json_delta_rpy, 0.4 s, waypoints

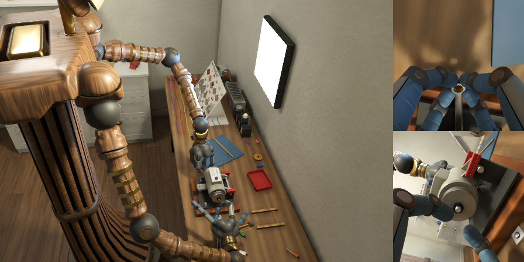R 528 -343 927, 19 98 1, -41 9 -91, 25, tips 0 -22 163, 146 0 157, 0 23 163, -146 0 158. L 550 -45 871, 1 -16 -99, 64 76 -12, 13, tips 0 16 177, 15 2 174, 3 -17 177, -17 3 177. Base. Camera 77 -1170 2166, 27 72 -64, 94 -34 2

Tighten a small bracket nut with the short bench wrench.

{"right": {"position": {"x": 0.1, "y": -0.4, "z": -0.2}, "thumb": {"thumb_x": 0.0, "thumb_y": -0.7, "thumb_z": -0.3}, "index": {"index_x": 0.4, "index_y": 0.0, "index_z": 0.2}, "middle": {"middle_x": -0.1, "middle_y": -0.1, "middle_z": 0.0}, "ring": {"ring_x": 0.7, "ring_y": 0.0, "ring_z": 0.1}}, "left": {"position": {"x": 0.9, "y": -2.4, "z": 1.8}, "rotation": {"roll": -0.6, "pitch": 0.0, "yaw": -0.3}, "grip": 0.00, "thumb": {"thumb_x": 0.0, "thumb_y": -25.1, "thumb_z": -17.5}, "index": {"index_x": -30.0, "index_y": -1.1, "index_z": -22.0}, "middle": {"middle_x": -2.0, "middle_y": 37.9, "middle_z": -29.0}, "ring": {"ring_x": 37.0, "ring_y": -4.0, "ring_z": -29.0}}, "base": {"forward": 0.0, "left": 0.1, "turn_left": 0.0}}
